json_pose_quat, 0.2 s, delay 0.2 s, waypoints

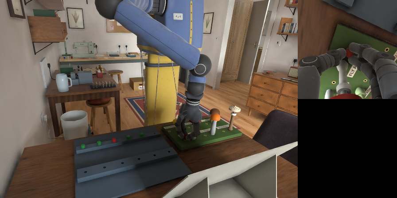R 680 -257 811, -12 2 -99, -94 -32 11, 4, tips 0 -14 176, 15 12 178, -15 13 178. Base. Camera 1310 -721 1293, -86 35 -36, 37 93 3
{"arm": {"position": [0.680, -0.257, 0.811], "rotation": [0.026, 0.810, -0.583, -0.057], "gripper": 0.004, "thumb": [0.000, -0.014, 0.176], "index": [0.015, 0.012, 0.178], "middle": [-0.015, 0.013, 0.178]}, "base": [0.000, 0.000, 0.000]}

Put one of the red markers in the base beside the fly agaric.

{"arm": {"position": [0.680, -0.257, 0.803], "rotation": [0.025, 0.810, -0.583, -0.058], "gripper": 0.000, "thumb": [0.000, -0.007, 0.173], "index": [0.015, 0.008, 0.176], "middle": [-0.015, 0.006, 0.175]}, "base": [0.000, 0.000, -0.001]}
